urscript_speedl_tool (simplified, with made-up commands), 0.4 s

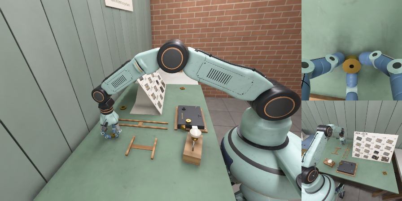R -232 508 547, 0 100 -1, -89 0 45, 25, tips 0 -21 147, 18 10 147, -17 10 147. Base. Camera 524, -3 49 87, 100 6 0

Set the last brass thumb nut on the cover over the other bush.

speedl(in_tool([0.000, 0.000, 0.000, 0.00, 0.00, 0.00]), a=5)
rq_move(244)
set_thumb([0.000, 0.021, -0.011])
set_index([-0.030, -0.017, -0.018])
set_middle([0.029, -0.017, -0.018])
set_base([0.000, 0.000, 0.000])
